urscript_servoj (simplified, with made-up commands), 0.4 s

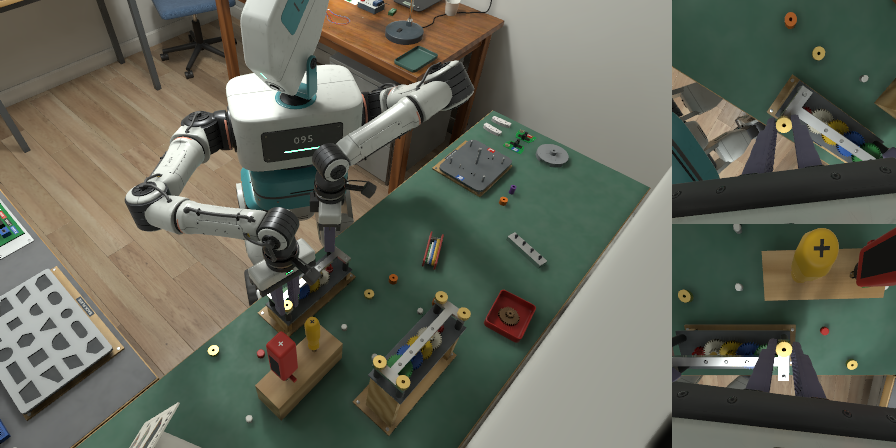R joints 101 24 -84 80 98 -102 -147, 509 -115 111, 0 0 -100, 41 -91 0, 24. L joints 134 13 -114 105 -50 71 152, 361 17 111, 0 0 -100, 97 -25 0, 23. Torso joints 223. Base. Camera 1070 -160 1029, -63 17 -76, 24 97 2
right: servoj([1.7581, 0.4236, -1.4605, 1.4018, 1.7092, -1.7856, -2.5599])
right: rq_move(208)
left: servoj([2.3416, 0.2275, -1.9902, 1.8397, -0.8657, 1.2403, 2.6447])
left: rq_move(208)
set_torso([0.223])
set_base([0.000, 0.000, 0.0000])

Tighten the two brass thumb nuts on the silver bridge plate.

right: servoj([1.7942, 0.4263, -1.5153, 1.3991, 1.7496, -1.7526, -1.7772])
right: rq_move(255)
left: servoj([2.2133, 0.2734, -1.8522, 1.8397, -0.9890, 1.3501, 1.9379])
left: rq_move(255)
set_base([0.000, 0.000, 0.0004])
